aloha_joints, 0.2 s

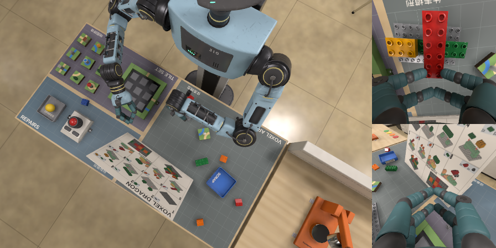R joints -12 50 -6 127 63 -47 70, 453 -173 165, 55 59 -59, 73 -69 0, 0, tips 19 -7 130, 19 6 131, -19 6 130, -19 -7 130. L joints 40 16 -78 113 45 -103 -10, 289 -13 72, -1 1 -100, 11 99 1, 20, tips 19 18 108, 19 -19 109, -19 -6 107, -19 6 107. Torso joints 781. Base. Camera 457 138 1115, -12 -9 -99, -53 85 -1
[0.706, 0.279, -1.364, 1.965, 0.779, -1.800, -0.176, 0.18, 0.019, 0.018, 0.108, 0.019, -0.019, 0.109, -0.019, -0.006, 0.107, -0.019, 0.006, 0.107, -0.211, 0.873, -0.110, 2.225, 1.104, -0.819, 1.217, 0.00, 0.019, -0.007, 0.130, 0.019, 0.006, 0.131, -0.019, 0.006, 0.130, -0.019, -0.007, 0.130, 0.781, 0.000, 0.000, 0.000]

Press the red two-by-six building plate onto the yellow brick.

[0.700, 0.235, -1.406, 1.890, 0.744, -1.738, -0.219, 0.05, 0.019, 0.013, 0.106, 0.019, -0.010, 0.103, -0.019, 0.000, 0.104, -0.019, 0.000, 0.104, -0.210, 0.873, -0.111, 2.225, 1.104, -0.819, 1.216, 0.00, 0.019, -0.005, 0.129, 0.019, 0.003, 0.128, -0.019, 0.003, 0.129, -0.019, -0.003, 0.129, 0.781, 0.000, 0.000, 0.000]
